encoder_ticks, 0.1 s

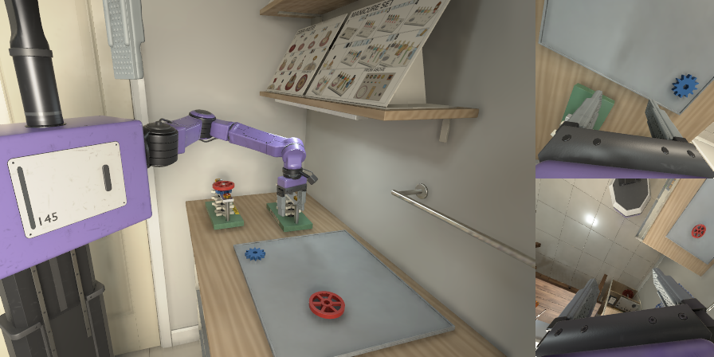R joints 157 -1 16 49 48 -139 67, 509 -166 581, 0 0 -100, 0 100 0, 94. L joints 82 118 85 104 63 91 -64, 271 625 129, 0 1 -100, -38 -92 -1, 76. Torso joints 834. Base. Camera 764 -285 572, -52 80 -30, 84 55 1
3837,2039,2231,2608,2591,462,2809,94,2977,3391,3014,3236,2765,3089,1325,76,834,0,0,2048

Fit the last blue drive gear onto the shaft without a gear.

3837,2039,2231,2608,2591,463,2808,94,2975,3475,2962,3399,2744,3035,1346,76,834,0,0,2048
